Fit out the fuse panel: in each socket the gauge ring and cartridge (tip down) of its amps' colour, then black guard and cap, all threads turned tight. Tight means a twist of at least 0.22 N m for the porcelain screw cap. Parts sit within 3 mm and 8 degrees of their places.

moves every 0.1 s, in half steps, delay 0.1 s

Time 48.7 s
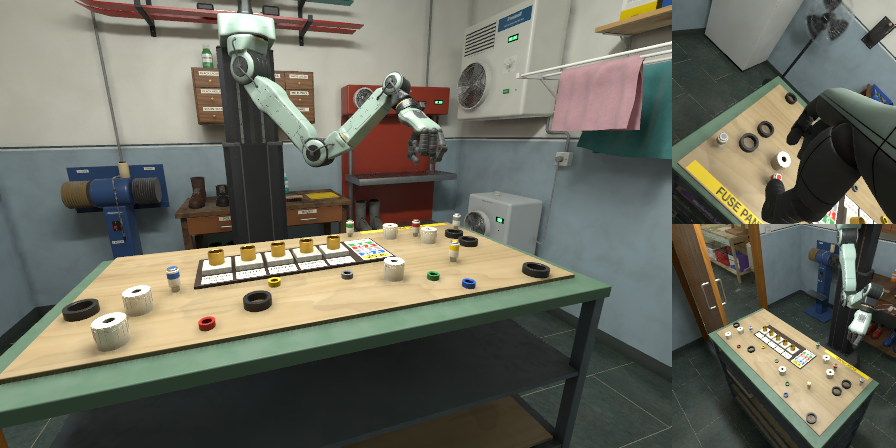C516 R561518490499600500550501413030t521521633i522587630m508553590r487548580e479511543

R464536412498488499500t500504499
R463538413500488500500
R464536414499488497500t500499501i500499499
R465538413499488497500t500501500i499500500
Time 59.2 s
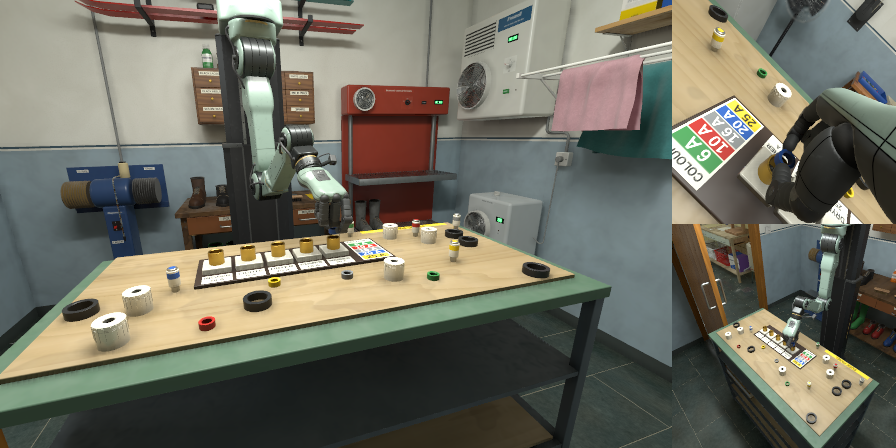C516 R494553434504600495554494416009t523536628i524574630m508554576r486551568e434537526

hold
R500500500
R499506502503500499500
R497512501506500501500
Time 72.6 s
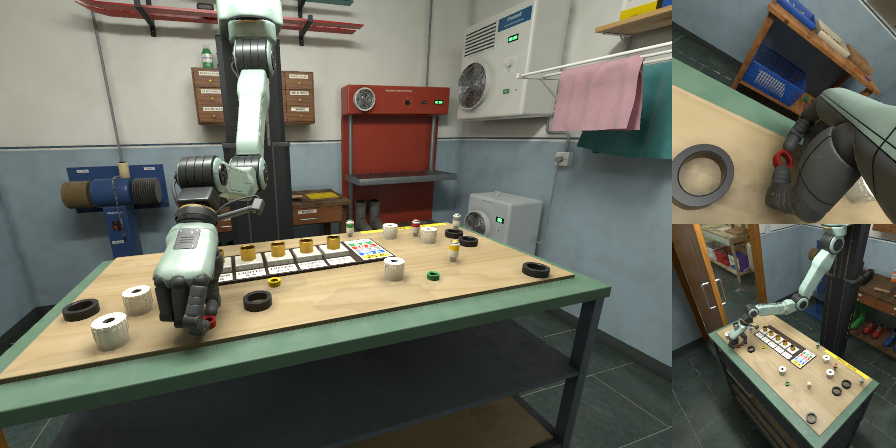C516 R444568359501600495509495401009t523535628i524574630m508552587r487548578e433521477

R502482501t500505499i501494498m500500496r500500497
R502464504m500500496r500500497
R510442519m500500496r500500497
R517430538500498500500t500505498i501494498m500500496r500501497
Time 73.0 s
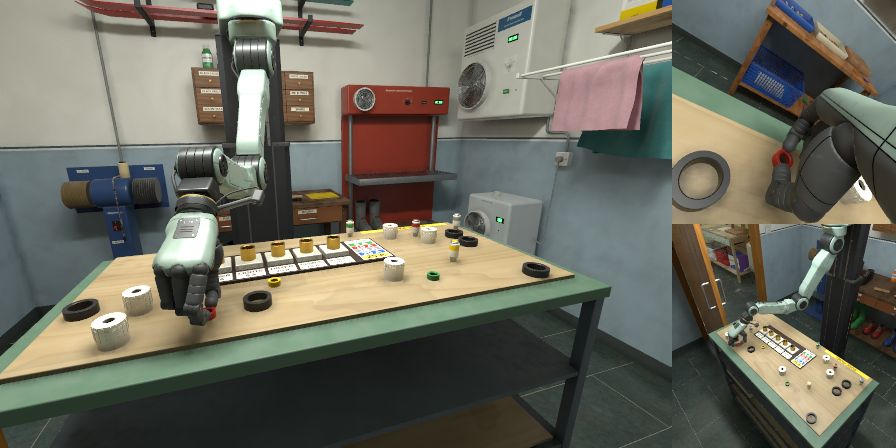C516 R445562360501600495508494401008t523536628i524574630m508552582r487548574e433521477

R529438561500492500500m500500496r500501497
R539456580502486501500
R544478591502484501500m500501498r500501497
R547492594502482501500
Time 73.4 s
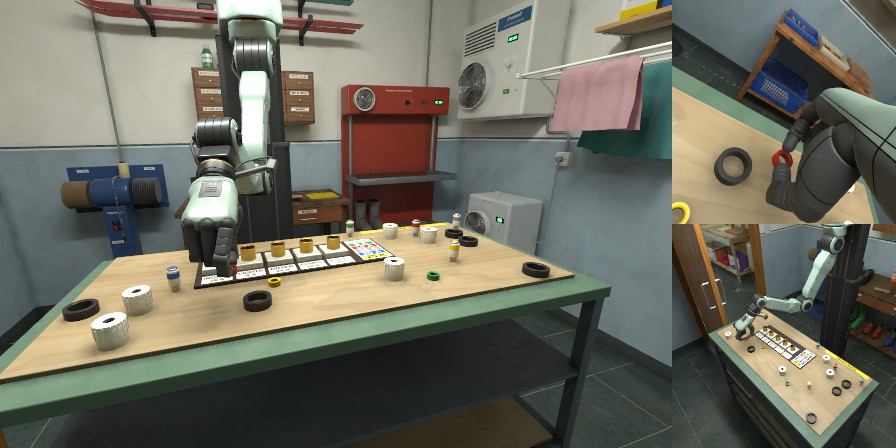C516 R452550375501600494515494401008t523536628i524574631m508553577r487549570e434526485

R548498597503482499500
R548500597503482499500m500501499r500502499
R548502597503480499500
R548502597503480499500
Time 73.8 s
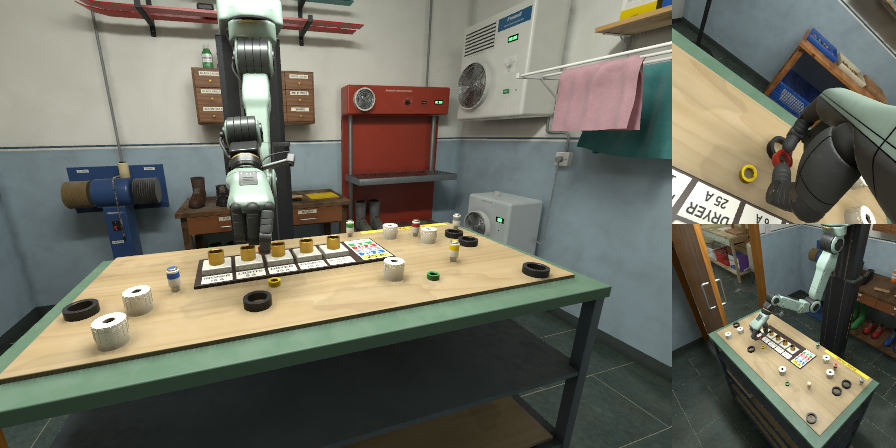C516 R462549396501600494529494404009t523536628i524574631m508554576r487551568e436532501

R548504597503482499500
R548506597503484499500
R544508591501490498500
R539510580501494498500
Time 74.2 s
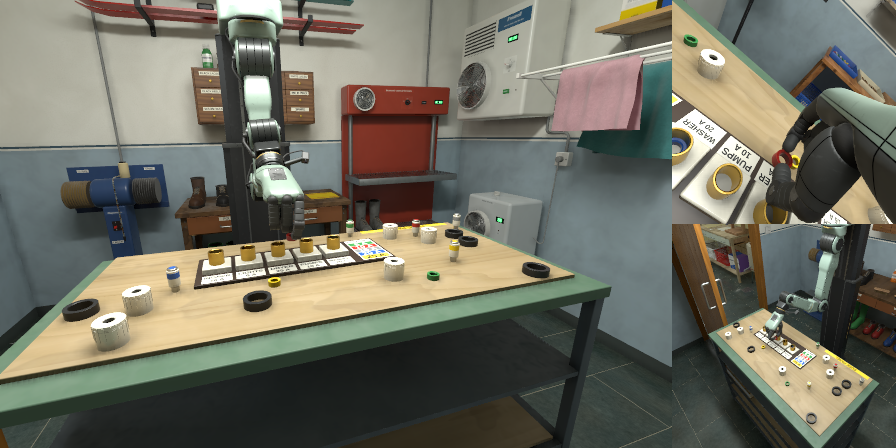C516 R472550417502600494540494409009t523536628i524574631m508554576r487552568e435536516

R526512555
R514512531
R506508513
hold
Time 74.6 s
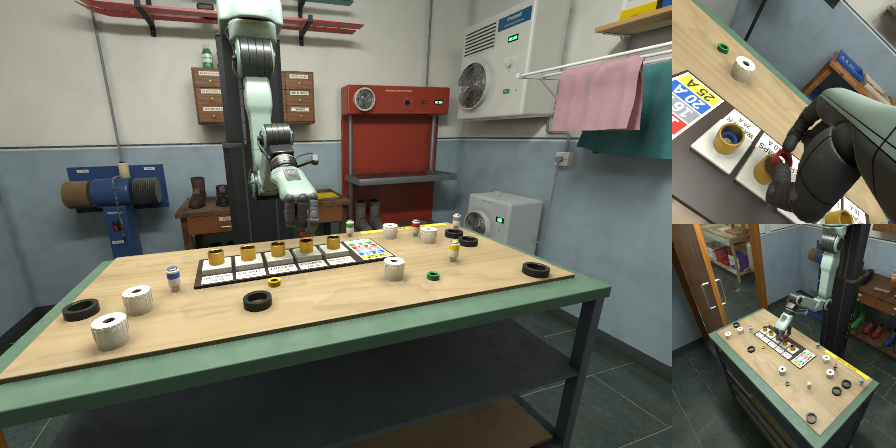C516 R477552428502600494541494409009t523536628i524574631m508554576r487552568e433537527

R500502500
hold
hold
R500506500499500502500
R500514500496500502500
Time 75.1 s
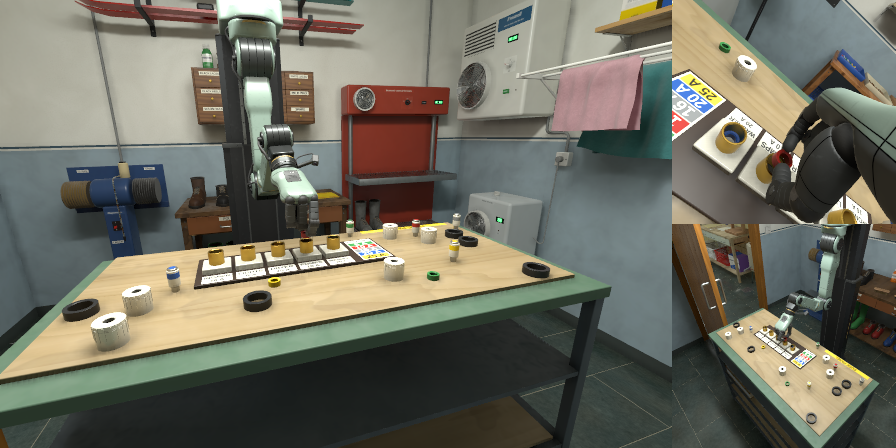C516 R477553428502600495542494409009t523536628i524574631m508554576r487552568e432537528

R500516500
R500512500
R500506500498500499500
hold
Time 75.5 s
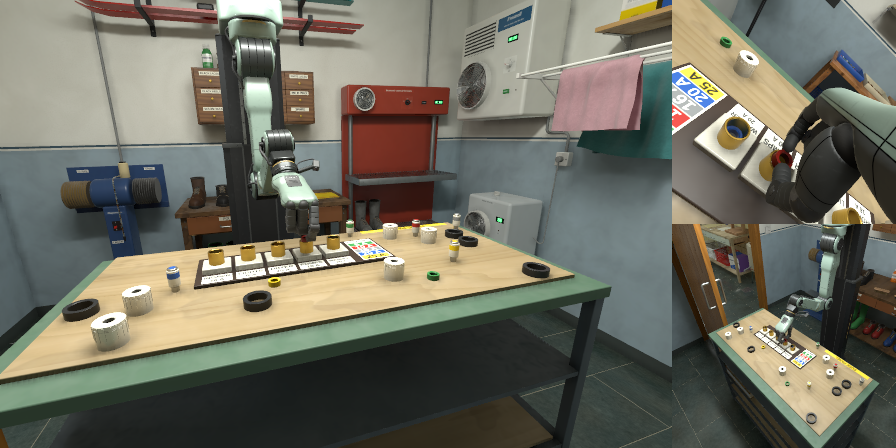C516 R477556428501600493542493409009t523536628i524574631m508554576r487552568e432537530

hold
R500500500500502500500t500503499i501495498
Rt500501499i500498499
R500500500500504500500t500499500i500501500
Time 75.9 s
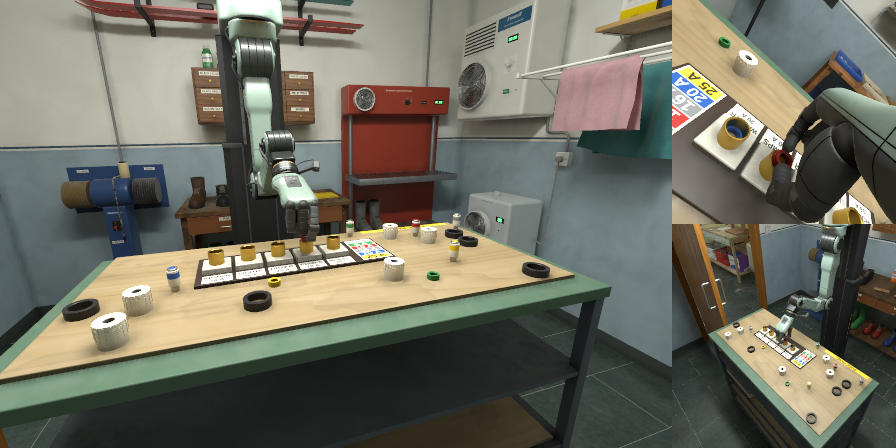C516 R477556428502600493541492409009t523536628i524574631m508554576r487552568e432537530

hold
R500500500500504500500t500498500i500501500
R500500500500504500500i500502500
Rt500496500i499505500m500499505r500498504
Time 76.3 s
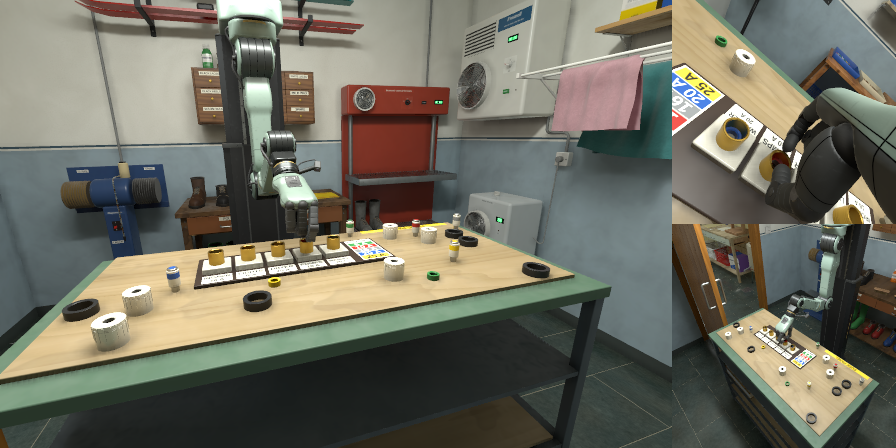C516 R477556428502600492538492408011t523535628i524575631m508554576r487552568e431537530

R500500500500502500500t500496501i499506500m500498509r500499506
Rm500498509r500499506
Rt500499500m500500507r500499506
R502498501i500502500m500500505r500498505
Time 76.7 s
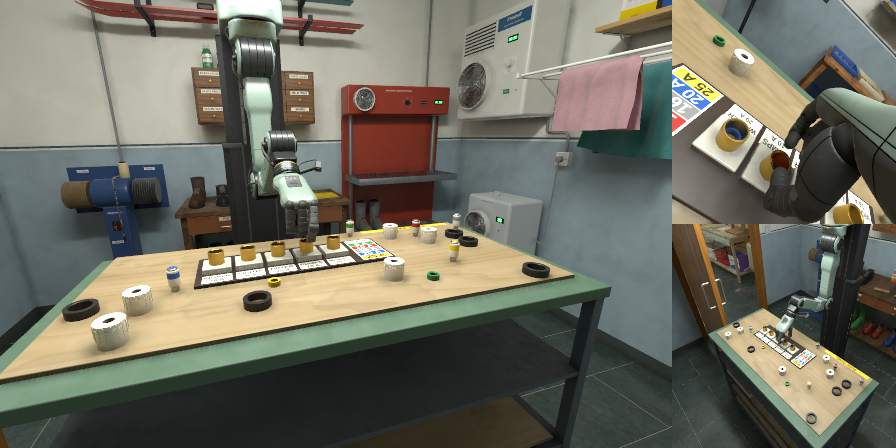C516 R477556428502600492537492407017t523531629i523581631m508552585r487550574e431537530

R509492496t499496500i499505500r500498505
R522484490m500500502
R548484482t500497500
R570488471
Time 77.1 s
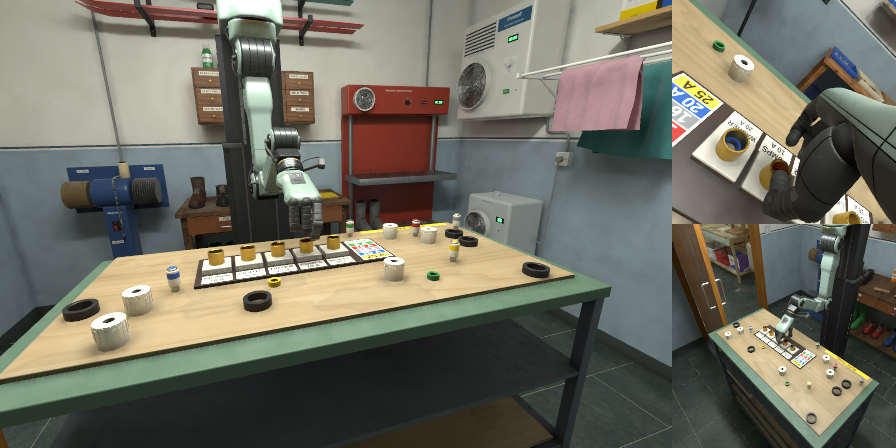C516 R481553426501600492537492407023t522527629i522586631m508552589r487548580e433537528

R582494467502498501500
R588498464
R591498463
R590498465499498497500
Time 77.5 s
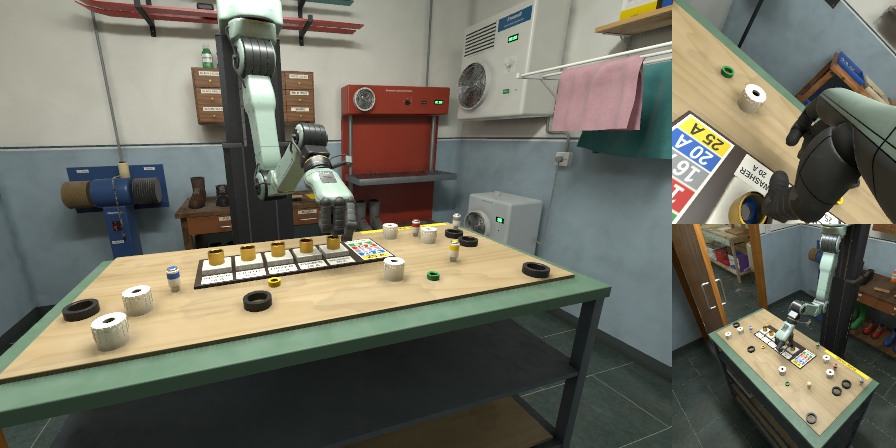C516 R499552419501600494538494408023t522527629i522586631m508552589r487548580e441535516

R590498465501496498500
R588500464
R589500462499498497500
R589504462499498497500
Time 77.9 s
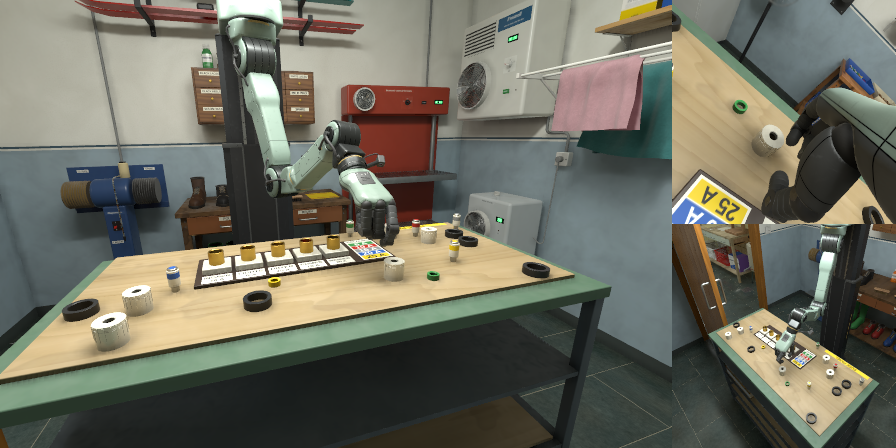C516 R520552411501600495539495408023t522527629i522586631m508552589r487548580e453531504

R588508464
R586514467501498498500
R574526469
R559534474
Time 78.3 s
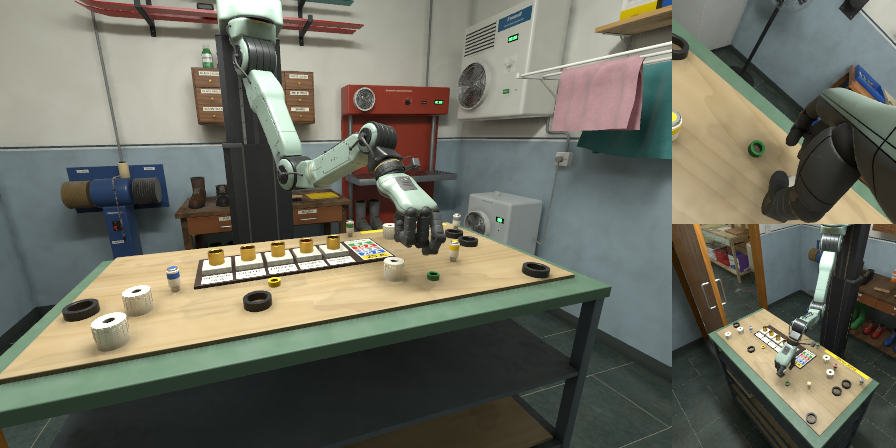C516 R539555403501600496541496409023t522527629i522586631m508552589r487548580e465523494

R534532485
R513524494
R500514500
hold
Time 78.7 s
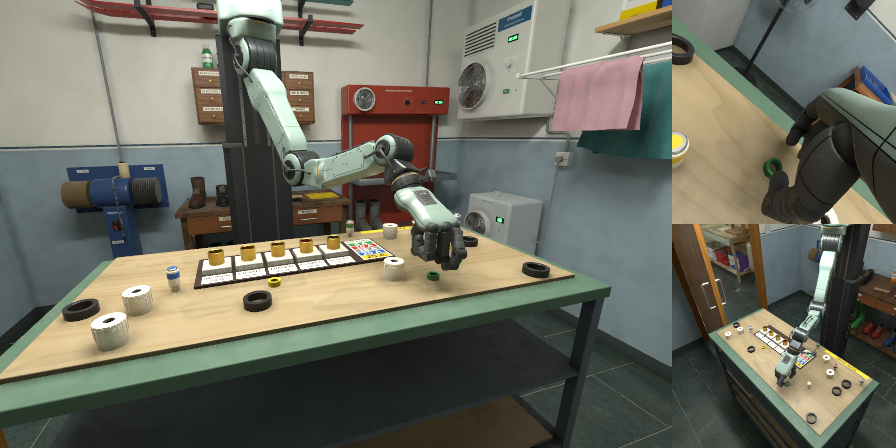C516 R546561400502600496541495409023t522527629i522586631m508552589r487548580e470519490

hold
hold
R500518500i500499499
R500532500t500503500i501497499m500500499r500500499
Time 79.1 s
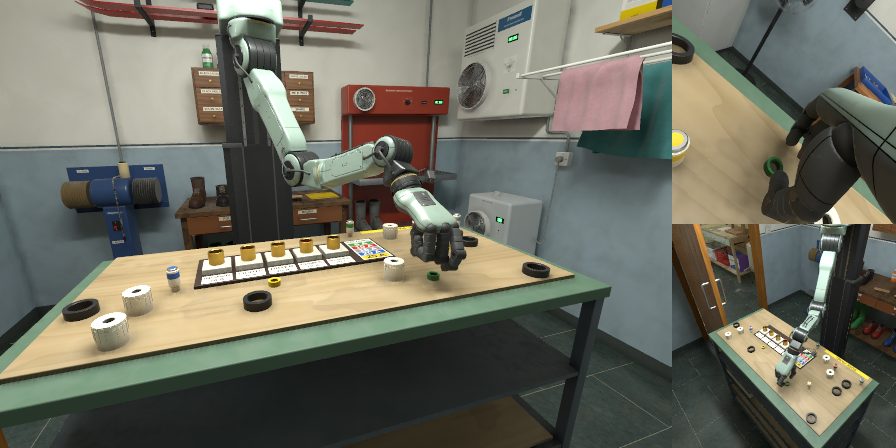C516 R546562400502600495541495409023t522527629i522586631m508552589r487548580e470519490

R499530502t500501500i500498500m500500501r500501500
R499520502t500501500i500499500m500500501
R500512500t500503499i500497499m500500498r500500499
Rt500499500i500499500m499500500r500499500
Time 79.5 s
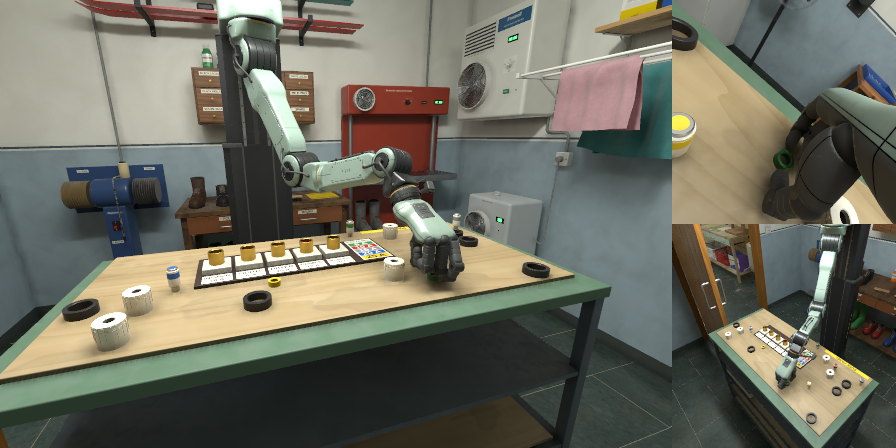C516 R546568400502600495541495409021t522528629i523584630m508552590r487549580e469520491

Rt500501500i500498500m500500499
Rt500500501i500501501m500500501r500500501
Ri500499500
Rt500504500i501496500
Rt500505500i501495500
Ri501495500
